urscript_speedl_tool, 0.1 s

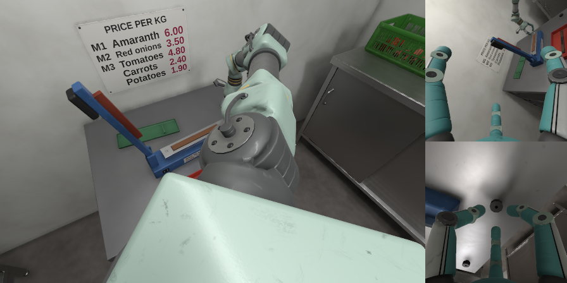R 93 631 716, 0 100 0, 87 0 49, 40, tips 0 -28 147, 24 14 147, -24 14 147. L -428 249 9, 38 7 92, 83 41 -38, 142, tips 0 82 147, 71 -41 147, -71 -41 147. Base. Head -73 51. Camera 693, 0 77 63, 100 0 0

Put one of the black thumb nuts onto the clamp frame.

speedl(in_tool([0.001, 0.005, 0.030, 0.00, 0.00, 0.00]), a=5) # right
rq_move(183) # right
set_thumb([0.000, 0.000, 0.000]) # right
set_index([0.000, 0.000, 0.000]) # right
set_middle([0.000, 0.000, 0.000]) # right
speedl(in_tool([0.000, 0.000, 0.000, 0.00, 0.00, 0.00]), a=5) # left
rq_move(0) # left
set_thumb([0.000, 0.000, 0.000]) # left
set_index([0.000, 0.000, 0.000]) # left
set_middle([0.000, 0.000, 0.000]) # left
set_base([0.000, 0.000, 0.00])
set_head([0.00, 0.00])
